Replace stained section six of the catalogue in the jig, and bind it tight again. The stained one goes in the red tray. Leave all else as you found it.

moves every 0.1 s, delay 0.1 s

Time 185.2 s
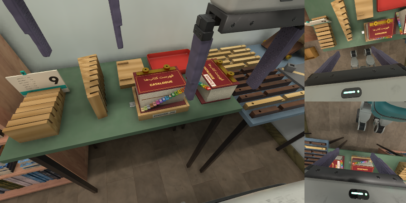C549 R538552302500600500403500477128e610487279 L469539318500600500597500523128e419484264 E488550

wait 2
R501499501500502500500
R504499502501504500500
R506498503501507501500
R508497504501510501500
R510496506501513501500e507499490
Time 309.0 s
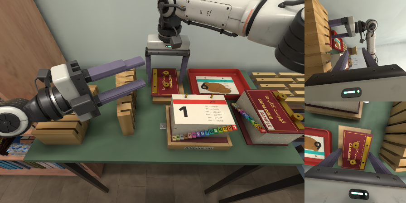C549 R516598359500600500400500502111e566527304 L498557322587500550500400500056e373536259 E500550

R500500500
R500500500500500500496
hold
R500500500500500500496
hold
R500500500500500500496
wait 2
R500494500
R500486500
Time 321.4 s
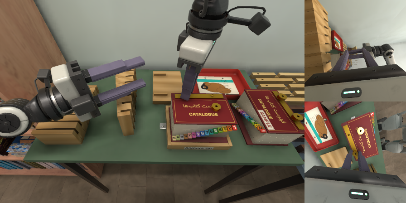C549 R528577322500600500450500413022e580479277 L498557322587500550500400500056e373536259 E500550

R500500499500458500500
R500500500500445500500
R500500501500442500500
R500500501500442500500
R500500500500442500500
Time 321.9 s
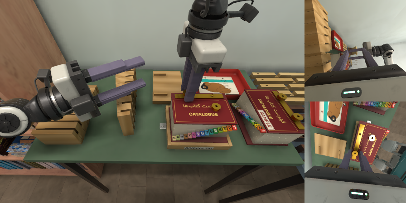C549 R528577322500600500521500402032e586484281 L498557322587500550500400500056e373536259 E500550

R500500500500442500500e510514507
R500500500500442500500
R500500500500442500500
R500500500500442501500
R500501500500442501500e507512506
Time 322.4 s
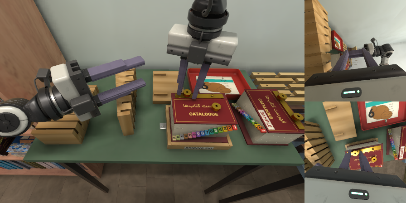C549 R528577322500600500597500476032e592493286 L498557322587500550500400500056e373536259 E500550

R500501500500442500500
R500500500500441500500
R500500500500442500500
R500500500500442500500e504511504
R499500500500442500500
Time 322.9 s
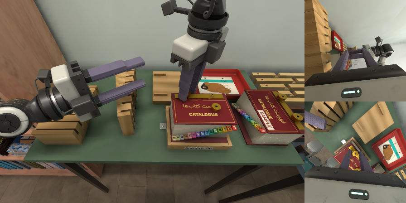C550 R528577322500600500565500576032e595501289 L498557322587500550500400500056e373536259 E500550

R500500500500442500500
R500500500500442501500e504511503
R500500500500442501500
R500500500500442500500
R500501500500442499500e500509504
